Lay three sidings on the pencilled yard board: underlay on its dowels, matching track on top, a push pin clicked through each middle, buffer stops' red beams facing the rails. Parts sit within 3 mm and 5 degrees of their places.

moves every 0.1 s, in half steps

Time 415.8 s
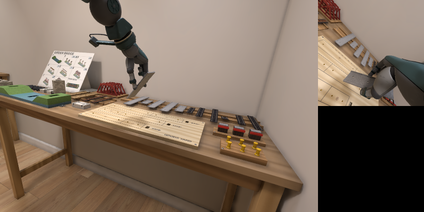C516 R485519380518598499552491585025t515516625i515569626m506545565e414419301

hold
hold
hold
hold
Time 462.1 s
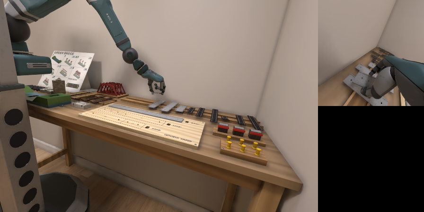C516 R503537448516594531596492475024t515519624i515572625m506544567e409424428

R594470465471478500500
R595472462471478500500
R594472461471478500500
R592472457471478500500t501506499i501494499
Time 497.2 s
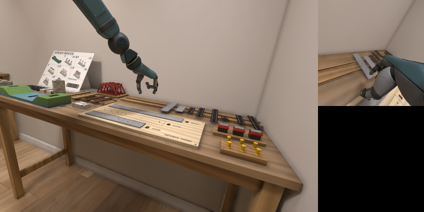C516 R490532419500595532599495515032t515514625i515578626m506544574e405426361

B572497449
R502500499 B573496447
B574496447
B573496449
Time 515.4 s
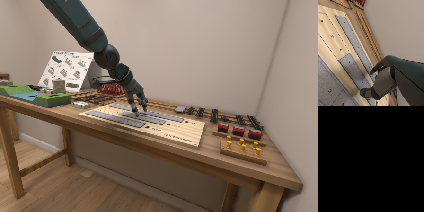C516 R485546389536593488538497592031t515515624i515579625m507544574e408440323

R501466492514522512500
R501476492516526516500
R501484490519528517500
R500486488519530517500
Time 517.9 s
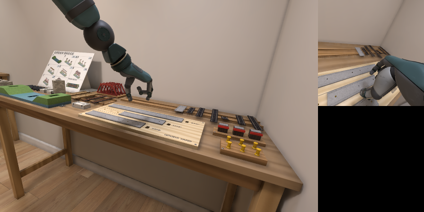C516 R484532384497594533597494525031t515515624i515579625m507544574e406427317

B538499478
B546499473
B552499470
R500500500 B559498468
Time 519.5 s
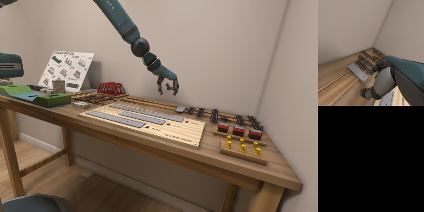C516 R514532423510595531599494484031t515515624i515579625m507544574e416427393

B544498474
B537499480
R498500501 B528499486
R498498501 B519499490
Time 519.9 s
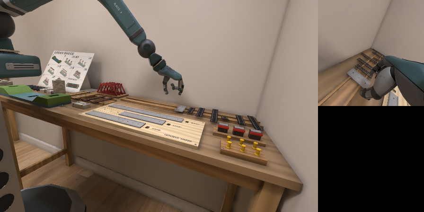C516 R520532427512595530597494478031t515515624i515579625m507544574e420427404

B510499494
hold
hold
hold
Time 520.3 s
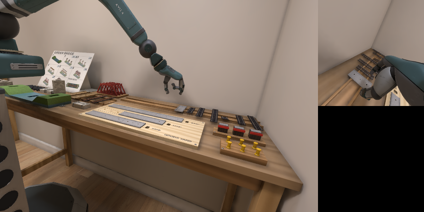C516 R521532429513594530597494477031t515515624i515579625m507544574e420427406

hold
hold
hold
hold
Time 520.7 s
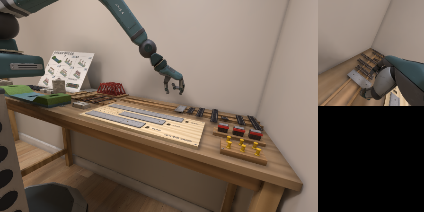C516 R521532428513594530597494477031t515515624i515579625m507544574e421427406

hold
hold
R514512495506506501500 B500500500
R529524488511514501500
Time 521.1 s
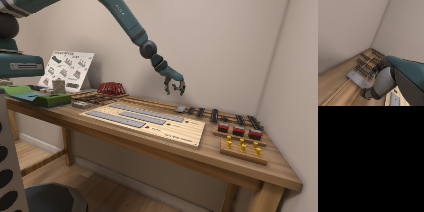C516 R523533428513594532596495474031t515515624i515579625m507544574e421428406

R538534484514518502500
R539534482514518502500
R533530484513516500500
R526522488510512500500
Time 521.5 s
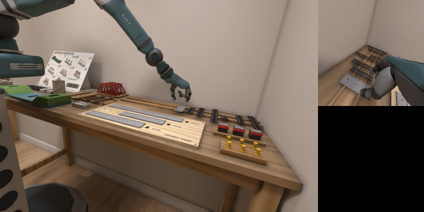C516 R530540425516591539592500462031t515515624i515579625m507544574e427436405

R514512492
R505502496502502499500
R499500498
hold
hold
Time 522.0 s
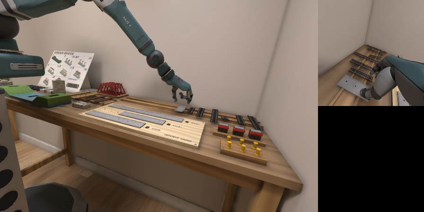C516 R532541424518590540592500460031t515515624i515579625m507544574e428438404

hold
hold
R502514519503500498500
R505528536505500496500
R505534539505498496500
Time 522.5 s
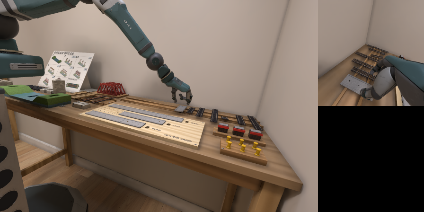C516 R532543428519589541592499460031t515515624i515579625m507544574e429440406

R503528530504498495500
R500526520
R500530513503500498500
R500526507
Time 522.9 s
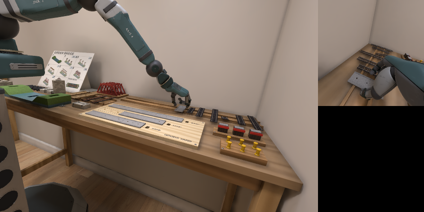C516 R533549433520588543592498461031t515515624i515579625m507544574e431445408

R500520503
R500510500
R500508500
hold
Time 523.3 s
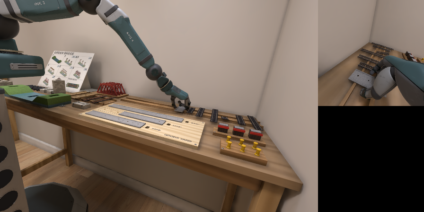C516 R533553433521588544592498461031t515515624i515579625m507544574e431448409

hold
Rt500505500i501495500
hold
Ri500495500
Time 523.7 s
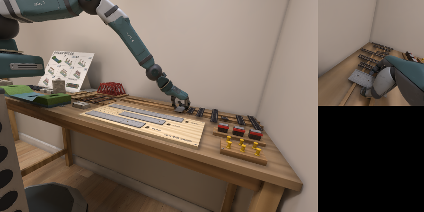C516 R533553433520588544592498461026t516518624i516575625m507544574e431448409

Rt500504500i500496500
Rt499504500
Rt499500500i500501500
Rt499504499i500497500m500500499
Rt500506499i501495499m500500497
Ri501494499
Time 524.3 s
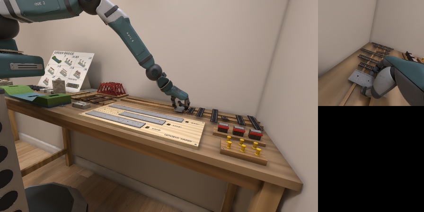C516 R533553433520588544592498461024t516519624i515573625m507544572e431448409

Rt500506499m500500497
Rm500500497
Rm500500497
Rm500500497
R500498500m500500497
R500488500m500500497
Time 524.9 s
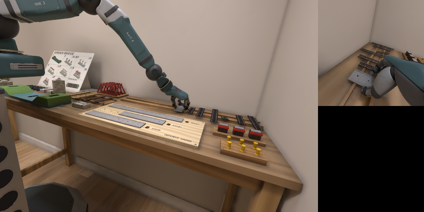C516 R533552433520588544592498461024t516520624i516573625m507544567e431448409

R499472498
R492452499497496500500
R482440499493492500500
R458444502484484499500
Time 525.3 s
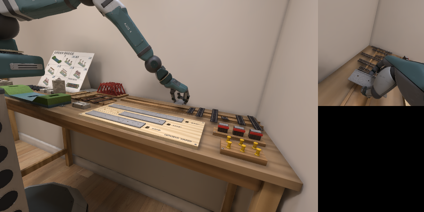C516 R530543433519589541593496464024t516520624i516573625m507544566e429441408

R440456501477476500500
R431466502474472499500
R430472503474472499500
R430476503473472498500
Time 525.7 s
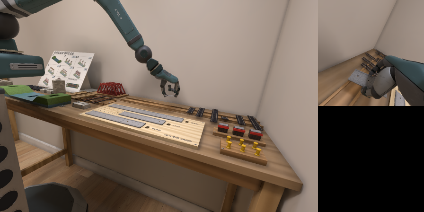C516 R516536432514595528598490484024t516520624i516573625m507544566e421427408

R430478501473470498500
R430476501474470499500
R430476501474472499500
R432476499476472498500
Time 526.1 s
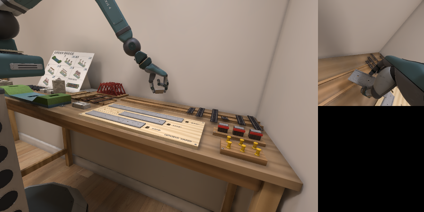C516 R501531431512599512599487507024t516520624i516573625m507544566e412417408

R430478498476472498500
R430478498474470499500
R430478498474470499500
R430478498476470498500
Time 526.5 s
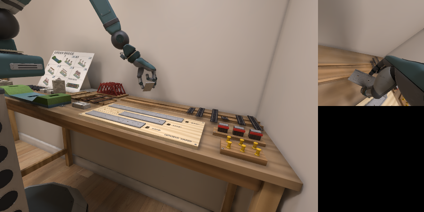C516 R487527430512599497595489530024t516520624i516573625m507544566e403409407

R433478498478472497500
R443482498482476499500
R458488497484482499500
R478494497491490502500
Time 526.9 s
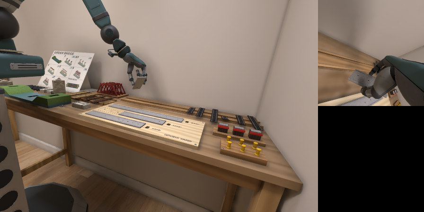C516 R476523429516598487589492546024t516520624i516573625m507544566e394403407

R493498500
hold
R501500502500500500500
Rt502505500
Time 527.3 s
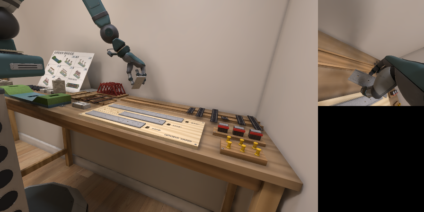C516 R476523429515598486588493546024t516520624i516573625m507544566e393402406

B495500505
B485500513
Rt500504500i500496500 B473499522
Rm500500501 B462499530
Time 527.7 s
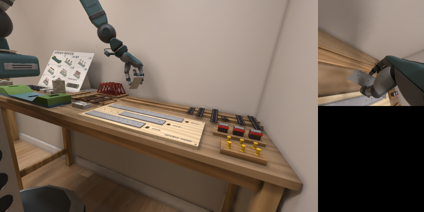C516 R472523428516598487586493550024t517519625i516573625m507544566e391402403

R499498498m500500502 B453499537
R498500501 B445498544
B439497552
B434497556
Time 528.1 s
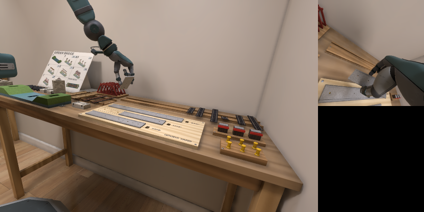C516 R461523421517598489578493562024t517519625i515573625m507544567e385402386

B431496558
B430496559
B430496559
B432497555
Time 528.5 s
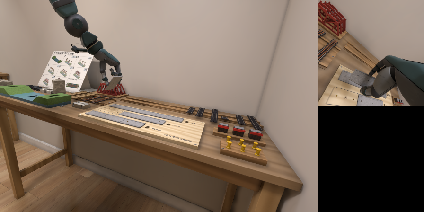C516 R450523410519598492567493574024t517519625i515573625m507544567e380402364

B437497552
B443497548
B451498542
B460498533
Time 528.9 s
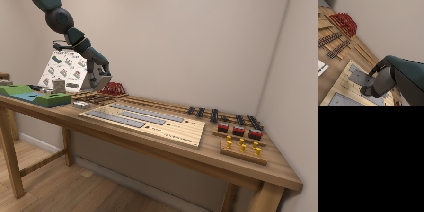C516 R442523401520598495557493582024t517519625i515573625m507544567e379402344

Rt499504499 B470499524
R500500502 B481499515
B492499506
hold
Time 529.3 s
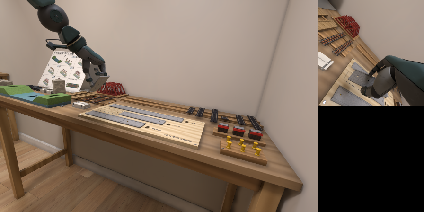C516 R440523397520598496554493584024t516519625i515573625m507544567e380402337

hold
hold
R502500498
hold
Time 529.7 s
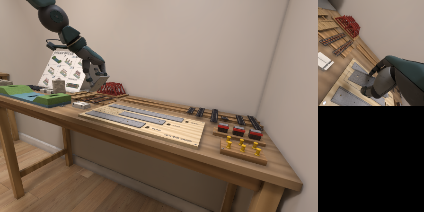C516 R440523398520598495553493584024t516519624i515573625m507544567e380402337

hold
hold
hold
R505512509496494497500 B500500500
R510526519491486493500
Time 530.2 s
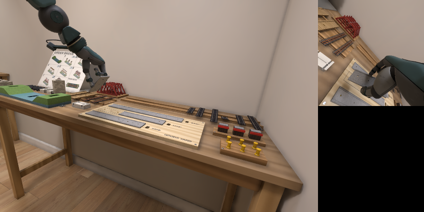C516 R440524398521598495552493585024t516519624i515573625m507544567e380403338

R513532525491482491500
R513532525491484491500
R511526521493486493500
R508522517493488495500
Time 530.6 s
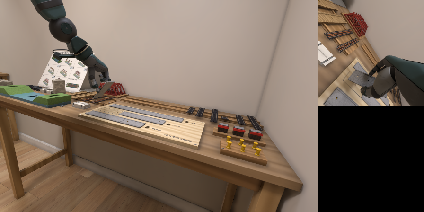C516 R443530403527596491542497591024t516519624i515573625m507544567e385408344

R503512510
hold
hold
hold
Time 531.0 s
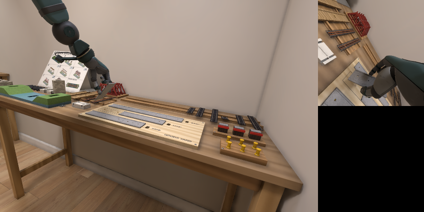C516 R444532404528595490539498592024t516519624i515573625m507544567e386409345

hold
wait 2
R506520503500498498500
R515540508
R515554508
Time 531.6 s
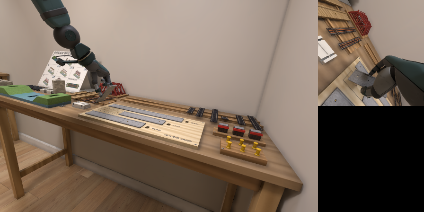C516 R445536405529595490538498592024t516519624i515573625m507544567e388412347

R513552504500500498500
R514546496
R517540494499500496500
R515532494499498496500
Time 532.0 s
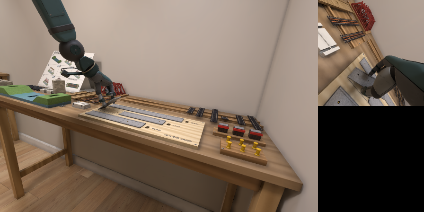C516 R449546405531595490538497592024t516519624i515573625m507544567e394419352

R509524495
R504516498500500498500
R502510498
R502504500
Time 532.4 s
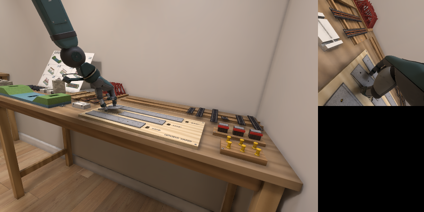C516 R450550404532594490538497593024t516519624i515573625m507544567e396422353

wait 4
R500500500
hold
hold
R500502500
R500504498
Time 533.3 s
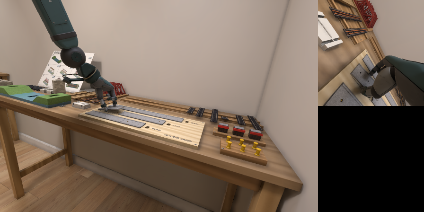C516 R450550404532594490538497592024t516519624i515573625m507544567e396422353

R500506498
hold
R500502500
Rt500503500i500497500
Rt500501500i500499500
Rt500499500i500501500
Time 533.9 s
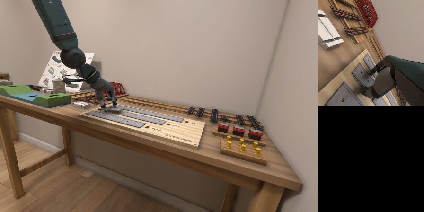C516 R450550404532594489538497592024t516519624i515573626m507544567e397422353

Rt500496500i500503500
Rt500495500i500504500
R498502500t500495500
hold
Rt500496500i500501500
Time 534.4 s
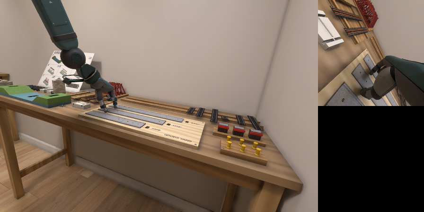C516 R450551404532594490538497592030t515515624i515578626m507544567e397422353

Rt501496500
hold
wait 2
R500488500t502498501
R500472500
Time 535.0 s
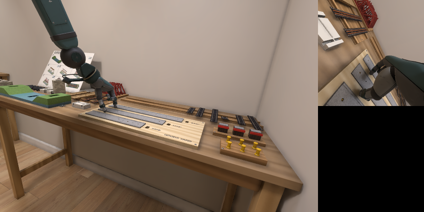C516 R450549404532594489538497592034t516512625i515578626m507544567e396422353

R500452500t500501500i500501500m500500502
R500444500t499502500m500500504
R500460500t499503500m500500505
Rm500500504
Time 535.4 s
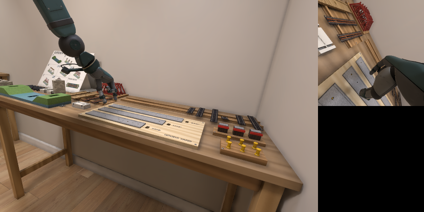C516 R450540404532594490538497592032t516514625i515579626m507544572e392416349

Rm500500503
hold
hold
Rt500497500i500504500
Rt500489501i500513501
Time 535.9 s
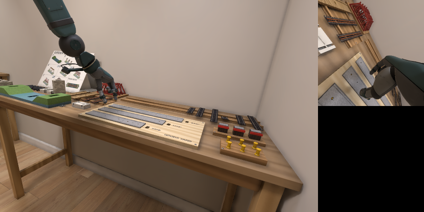C516 R450541404532594490538497592033t516514625i515581626m507544574e392416349

Rt499480500i500521500
Rt500477498i501522498
Rt500483497
Ri500507498
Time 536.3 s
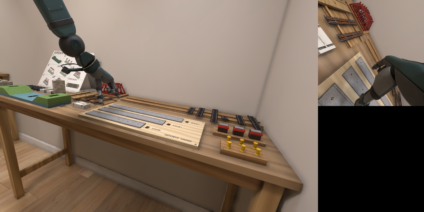C516 R450541404532594490538497592068t515490624i516604624m507544574e392416349

hold
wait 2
R502500502t500502501i500498501
R511496509504506503500
R524494517507514507500t500505501i500495501
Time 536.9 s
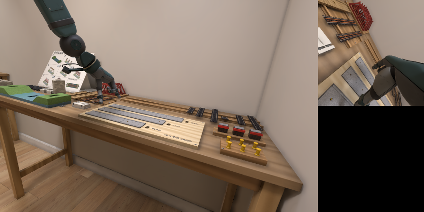C516 R451540405531594490539497592070t515489623i515604624m507544574e393416349

R540492527511522511500t500505501i500499500
R551492536516526514500t500510502i500495502m500500498
R555490539518530516500t500502501m500500501
R555490537518530516500t500505501i500492502m500500499
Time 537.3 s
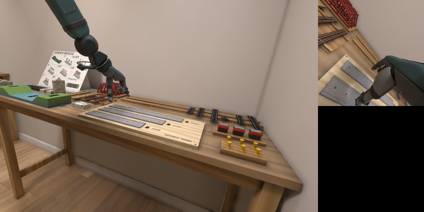C516 R460539412520598495555492583060t515497625i515599626m507544573e396420351

R555488537520530514500t500501499i500496500m500500501
R555490537520528514500t500507499i500493499
R555490537520528514500t500507496i500493495
R557490537520530516500t500504499i499500500
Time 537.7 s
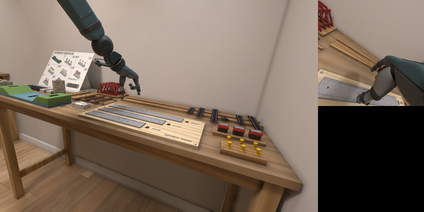C516 R471537420510599506572489568049t515503624i515590625m507544574e401426353

R557490535520530516500t500507501i500494501m500500497
R557490535520528514500t500503498i500495492m500500501
R557490535520528514500t501508490i501489484
R559490535520528516500t501509483i501492483
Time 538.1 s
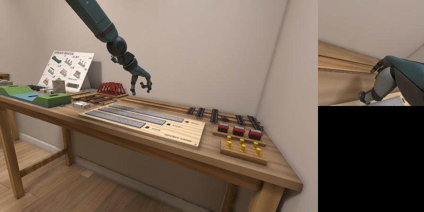C516 R482535428501598518586490550038t516509621i515581618m507543574e405433355

R559490535520528516500t500508485i500497491
R557490533520528514500t500507491i500497496
R546492528518524512500t499502497i500496499
R535494520513518508500t500503499
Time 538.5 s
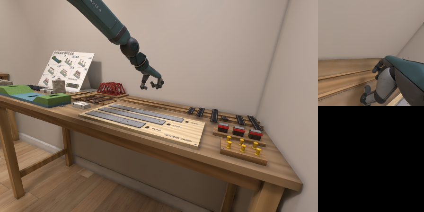C516 R493533435495595532595494531026t516519607i516576608m507544575e410443357

R519498510508510503500t500501500i500499500m500500499
R508498503t500504499i500497499m500500497
Rt500499500i500499500m500500499
Rt500501499i500496499m500500498
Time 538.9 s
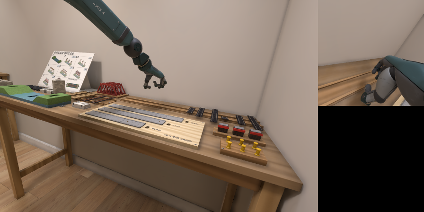C516 R496532437495593535596495527022t516521606i517573607m507544573e411445358

Rt500498500i500500501m500500502 B501500499
Rt500501500 B506500494
Ri500501500 B516500484
B529499473
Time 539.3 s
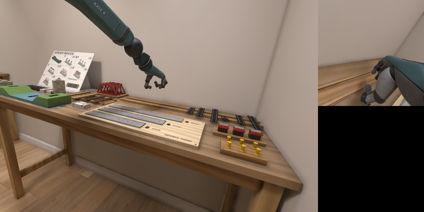C516 R498532436496593536597494525023t516521606i517573608m507544574e411445359

R500502502 B540499462
B550498453
R502502500 B558497445
B564497439
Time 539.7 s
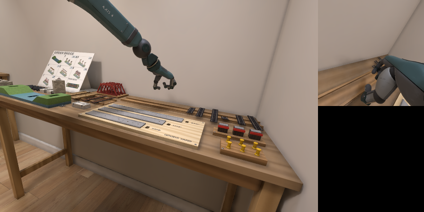C516 R511532435501593536599494512022t516521606i517573607m507544575e415445370

B568496437
R500500500 B569496435
B568496434
B565496439
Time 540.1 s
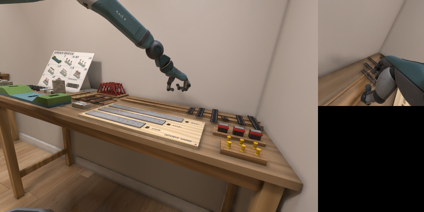C516 R528532431508593535600494493022t516521606i517573607m507544575e421445385

B559497444
B552497452
B542498460
B532499470
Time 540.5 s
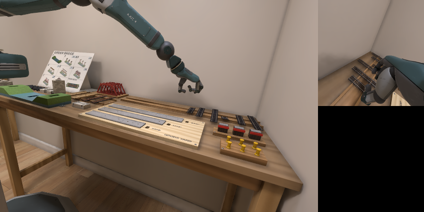C516 R541532425513594533598494479022t516521606i517573607m507544575e429445395

R498498501 B519499483
hold
R498498501
hold
